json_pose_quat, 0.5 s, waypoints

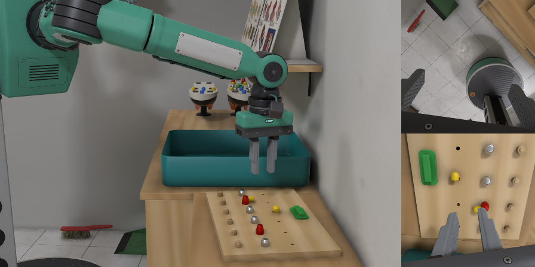R 313 -776 103, 0 0 -100, -96 28 0, 26. L 552 371 437, 0 0 -100, 0 -100 0, 110. Base. Camera -349 -1546 431, 53 81 -24, 84 -55 0
{"right": {"position": [0.313, -0.776, 0.103], "rotation": [0.002, -0.599, 0.801, 0.001], "gripper": 0.026}, "left": {"position": [0.552, 0.371, 0.437], "rotation": [0.000, 1.000, 0.000, -0.001], "gripper": 0.110}, "base": [0.000, 0.000, 0.000]}

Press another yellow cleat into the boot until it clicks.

{"right": {"position": [0.317, -0.824, 0.068], "rotation": [-0.001, -0.488, 0.873, -0.002]}, "left": {"rotation": [0.000, 1.000, 0.000, 0.000]}}
